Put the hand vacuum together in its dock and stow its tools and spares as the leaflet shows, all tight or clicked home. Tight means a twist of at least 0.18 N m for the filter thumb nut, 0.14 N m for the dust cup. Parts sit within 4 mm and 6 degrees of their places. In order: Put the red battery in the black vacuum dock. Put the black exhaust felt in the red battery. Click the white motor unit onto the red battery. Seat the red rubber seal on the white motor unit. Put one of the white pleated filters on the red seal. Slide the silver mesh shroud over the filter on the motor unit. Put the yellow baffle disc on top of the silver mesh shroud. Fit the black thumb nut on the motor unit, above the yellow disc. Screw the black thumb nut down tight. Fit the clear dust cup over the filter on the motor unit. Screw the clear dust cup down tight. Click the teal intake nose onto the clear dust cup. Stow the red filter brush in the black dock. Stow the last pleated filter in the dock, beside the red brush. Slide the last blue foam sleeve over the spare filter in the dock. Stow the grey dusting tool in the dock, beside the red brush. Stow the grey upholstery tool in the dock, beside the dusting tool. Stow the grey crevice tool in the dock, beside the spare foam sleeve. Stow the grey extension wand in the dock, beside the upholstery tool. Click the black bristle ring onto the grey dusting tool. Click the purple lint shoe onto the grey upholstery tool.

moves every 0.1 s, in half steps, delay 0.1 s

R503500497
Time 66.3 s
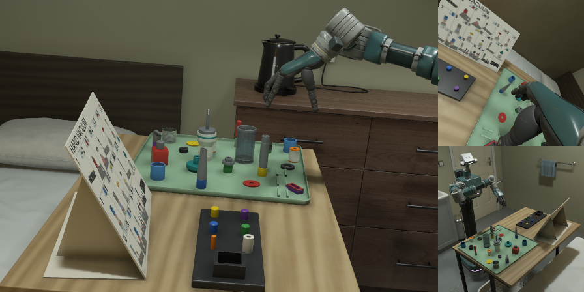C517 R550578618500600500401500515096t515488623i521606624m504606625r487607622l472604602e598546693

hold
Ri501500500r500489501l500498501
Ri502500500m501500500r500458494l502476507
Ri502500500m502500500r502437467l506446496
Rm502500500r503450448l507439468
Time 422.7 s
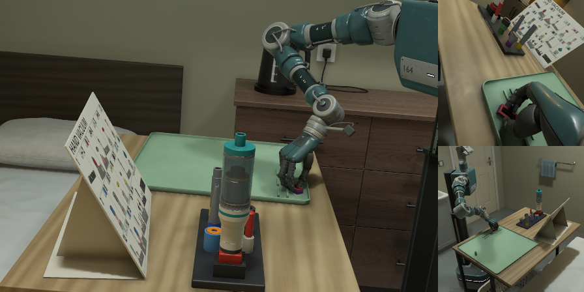C517 R561639638500600499418499442015t515533624i523564625m505563623r490540560l479540554e551555722

Rr500501497l500501498
hold
R504496501501492499500
R503478500501478499500r499501499l500501499
R500460494500464500500
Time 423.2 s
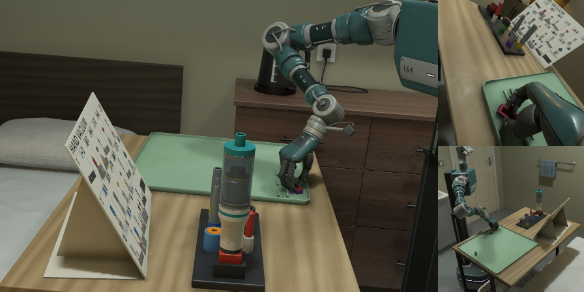C517 R562638639500600500420500440016t515533624i523564625m505563624r490541557l479541552e552553724

R497450489500460500500
R494452483500458500500t502524490m500488495r500501499l500501499
R490456479500458500500
R487458476500458500500e499454510
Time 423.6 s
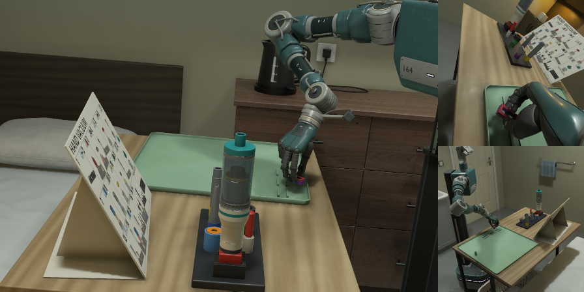C517 R560629636500600500440500420015t515533624i523564625m505563624r490542556l478542551e553544728

R486460475500460500500e494458500
R484464470500460500500e489460494
R483470469500458500500e489470492
R483472466500458500500e483470483
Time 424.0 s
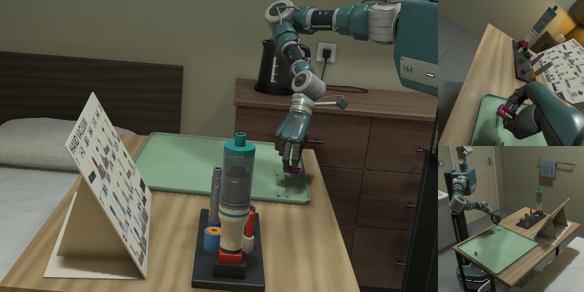C517 R558622632500600500461500408015t515533623i523564625m506563624r490543556l478542551e552538728

R481474465500460500500e481476479
R480474463500460500500e478476473
R478476462500458500500e474474466
R478480462500458500500e474480464
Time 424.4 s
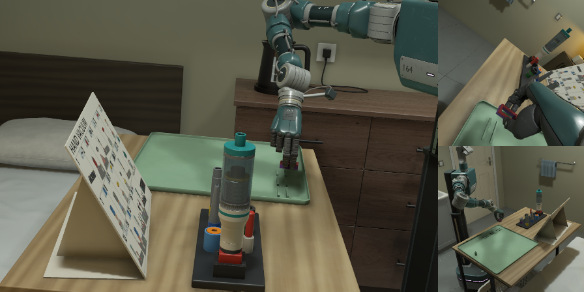C517 R553617625500600500489500401015t515533623i523564625m506563624r490543556l478542551e548533723

R480482461500458500500e474488461
R480484461500460500500e474494458
R480486461499460501500
R478488459499458501500
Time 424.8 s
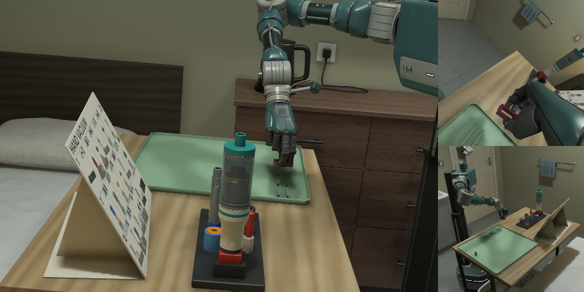C517 R548613617500600500521500402015t515533623i523564625m506563624r490543556l478542551e541530712

R478490459500458500500
R478490459500458500500
R478492459500458500500
R478494459500458500500
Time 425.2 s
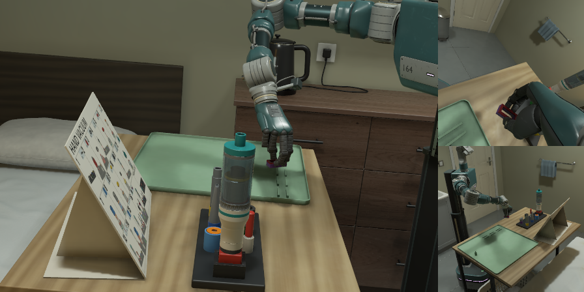C517 R543611610500600500544500410015t515533623i523564625m506563624r490543556l478542551e538532705

R480494458500460500500t502523491i498487495r500501500
R480496458500460500500e484514434
R478498459500458500500e485512427
R475500459501458501500
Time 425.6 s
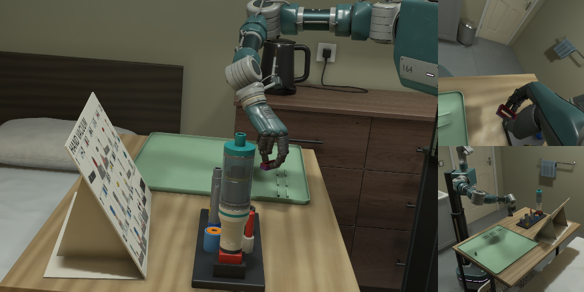C517 R538610601501600500570499429015t515533624i523563625m506563624r490543556l478542551e533536689

R475502459501458501500
R477502458500460503500
R478504459500460500500
R478506459500460500500
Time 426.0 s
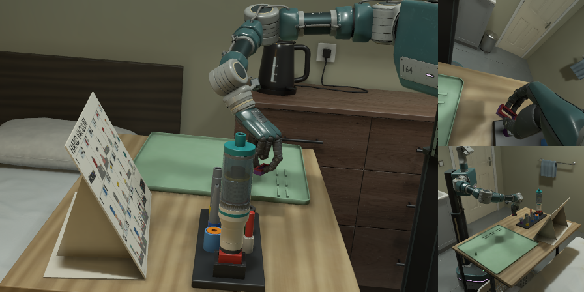C517 R533610593500600500586500449015t515533624i523563625m506563624r490543556l478542551e532538677

R478508459500458500500
R480512461501458501500e516512401
R478516462501458501500e524512398
R481522465500460503500
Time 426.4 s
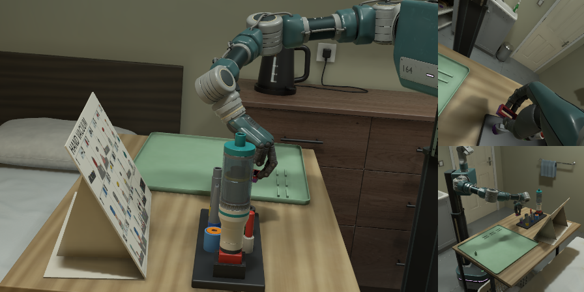C517 R528612585501600500597499475015t515533624i523563625m506563624r490543556l478542551e534542659

R487530473500462503500
R494526483501470501500
R499514493501484501500
hold
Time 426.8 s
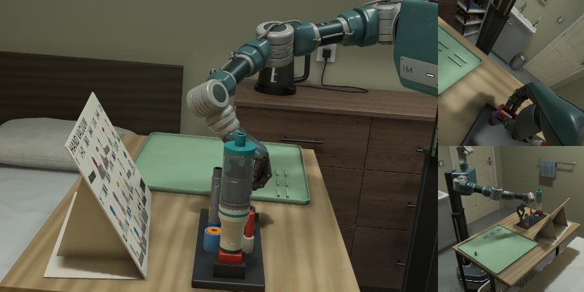C517 R525618579501600500600499502015t515533624i523563625m506563624r490543556l478542551e540546640

hold
hold
R504500501500498500500
R504500504
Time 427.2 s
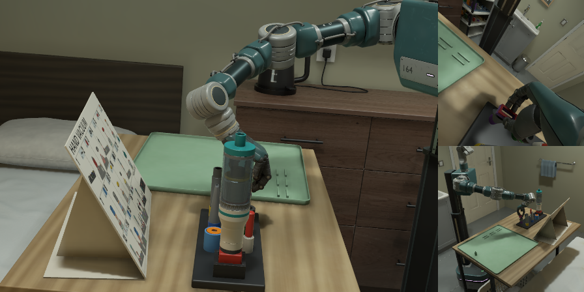C517 R525618579500600500600500503015t515533624i523563625m506563624r490543556l478542551e540546640

R504502504i499488496m500487494
R506502503500500503500
R510504501500500511500
R514504500500500523500
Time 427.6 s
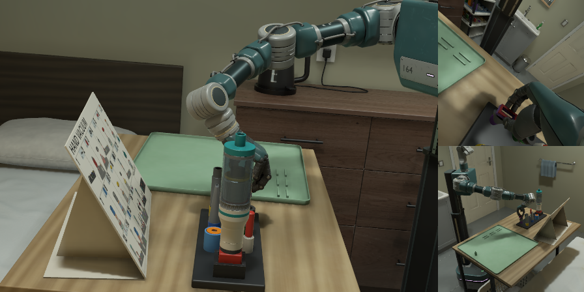C517 R525618580499600500600501504015t515533624i523563625m506563624r490543556l478542551e540546642

R516506498500500528500
R513506498500500525500
R508506500499500516500e494486509
R504504499
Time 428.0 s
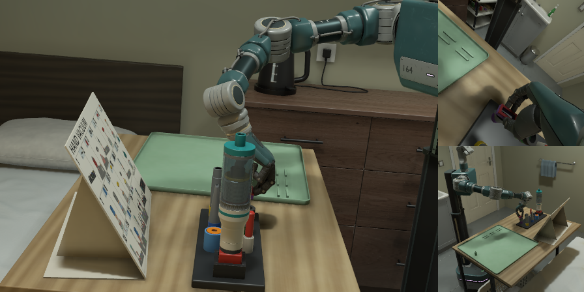C517 R526620580484599500599516504015t515533624i523563625m506563624r490543556l478542551e537543647

R500504500
R500504500
R497502500
R494502500501500499500
